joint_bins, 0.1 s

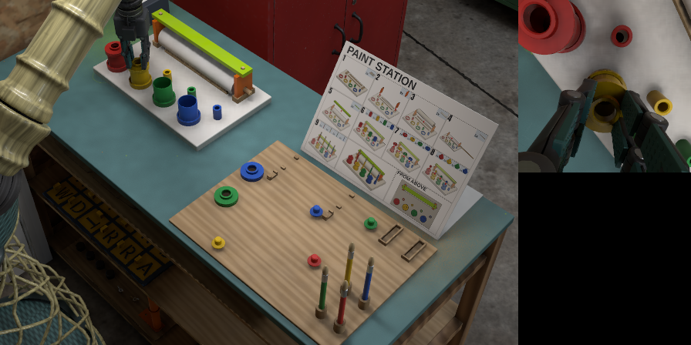R joints 126 -6 42 98 -46 -44 24, 657 176 107, 0 0 -100, 69 -72 0, 29. Torso joints 618. Base. Camera -154 -1259 1407, 44 51 -73, 76 -65 0

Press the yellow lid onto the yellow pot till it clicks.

128 128 128 128 127 128 128 99 128 128 128 128
